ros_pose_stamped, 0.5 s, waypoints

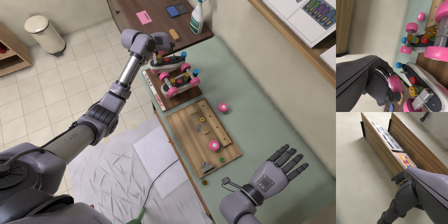R 444 -255 299, 75 -49 -44, 58 16 80, 96, tips 15 -12 123, 26 105 124, 5 106 125, -16 106 122, -40 102 103. L 681 368 222, 47 30 -83, -61 79 -6, 43, tips 15 -17 124, 23 -76 125, 5 -76 125, -12 -43 55, -28 -40 51. Base. Head 33 69. Camera 207 30 869, 30 20 -93, 54 -84 0
right_pose: {position: {x: 0.4435, y: -0.2554, z: 0.2988}, orientation: {x: 0.634, y: 0.566, z: 0.138, w: 0.509}}
right_gripper: {position: 0.0960}
right_thumb: {thumb_x: 0.0150, thumb_y: -0.0120, thumb_z: 0.1231}
right_index: {index_x: 0.0259, index_y: 0.1054, index_z: 0.1244}
right_middle: {middle_x: 0.0050, middle_y: 0.1062, middle_z: 0.1253}
right_ring: {ring_x: -0.0161, ring_y: 0.1062, ring_z: 0.1217}
right_little: {little_x: -0.0397, little_y: 0.1020, little_z: 0.1032}
left_pose: {position: {x: 0.6808, y: 0.3677, z: 0.2217}, orientation: {x: -0.314, y: 0.903, z: 0.068, w: 0.286}}
left_gripper: {position: 0.0435}
left_thumb: {thumb_x: 0.0150, thumb_y: -0.0174, thumb_z: 0.1244}
left_index: {index_x: 0.0231, index_y: -0.0756, index_z: 0.1250}
left_middle: {middle_x: 0.0050, middle_y: -0.0762, middle_z: 0.1254}
left_ring: {ring_x: -0.0118, ring_y: -0.0429, ring_z: 0.0555}
left_little: {little_x: -0.0277, little_y: -0.0399, little_z: 0.0510}
base: {forward: 0.0000, left: 0.0000, turn_left: 0.000}
head: {pan: 0.575, tilt: 1.201}

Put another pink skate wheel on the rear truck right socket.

right_pose: {position: {x: 0.4438, y: -0.2553, z: 0.2989}, orientation: {x: 0.634, y: 0.566, z: 0.139, w: 0.509}}
right_thumb: {thumb_x: 0.0150, thumb_y: -0.0119, thumb_z: 0.1231}
right_ring: {ring_x: -0.0161, ring_y: 0.1062, ring_z: 0.1218}
left_pose: {position: {x: 0.6697, y: 0.3667, z: 0.2220}, orientation: {x: -0.549, y: 0.813, z: 0.105, w: 0.163}}
left_gripper: {position: 0.0287}
left_thumb: {thumb_x: 0.0166, thumb_y: -0.0393, thumb_z: 0.1195}
left_index: {index_x: 0.0222, index_y: -0.0644, index_z: 0.1230}
left_middle: {middle_x: 0.0050, middle_y: -0.0652, middle_z: 0.1228}
left_ring: {ring_x: -0.0116, ring_y: -0.0421, ring_z: 0.0561}
left_little: {little_x: -0.0275, little_y: -0.0399, little_z: 0.0509}
base: {forward: 0.0001, left: -0.0001, turn_left: 0.000}
head: {pan: 0.572, tilt: 1.200}
